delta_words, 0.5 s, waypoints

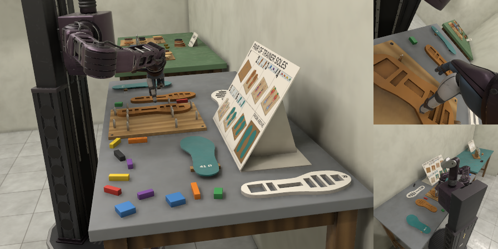R -144 436 1512, 4 100 1, -15 0 99, 81, tips 13 -9 104, 20 87 105, 5 88 106, -8 34 55, -18 33 50. Base. Camera 502, -2 34 94, 100 5 0

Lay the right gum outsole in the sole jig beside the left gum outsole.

R right 20 up 15 away 140 tipaway 0 close 1t500501501i500500500m500500500r500500500l500500501 B500500500
